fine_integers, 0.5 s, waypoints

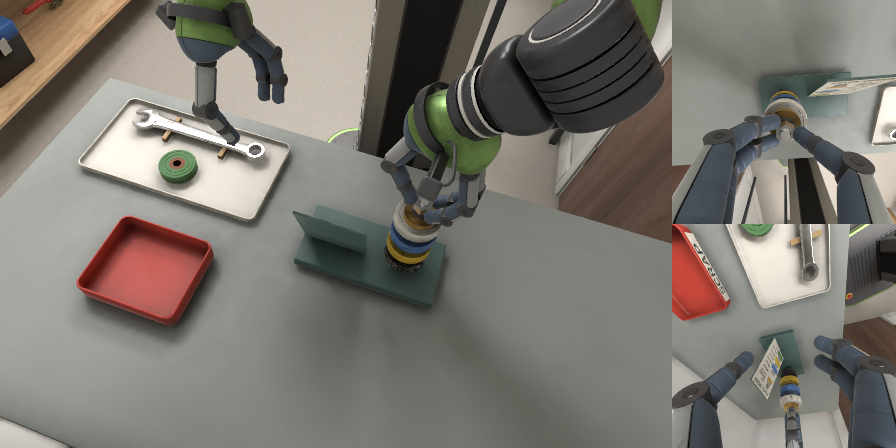R 512 -296 183, 12 26 -96, -91 42 0, 66, tips 0 -42 145, 12 41 147, -12 41 147. L 613 -82 167, 0 0 -100, -42 -91 0, 13, tips 0 18 144, 12 -12 145, -12 -12 145. Base. Camera 922 -187 596, -53 1 -85, -7 100 5
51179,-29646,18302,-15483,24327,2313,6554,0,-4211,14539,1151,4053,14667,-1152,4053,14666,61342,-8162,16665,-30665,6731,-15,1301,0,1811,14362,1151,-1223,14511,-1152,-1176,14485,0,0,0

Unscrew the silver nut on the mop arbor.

51124,-29632,18332,-15484,24329,2309,6556,0,-4237,14540,1151,4056,14638,-1152,4056,14638,61500,-8168,16752,-30343,-8147,59,0,0,444,13887,1152,-273,14215,-1151,-116,14129,-16,-8,-3
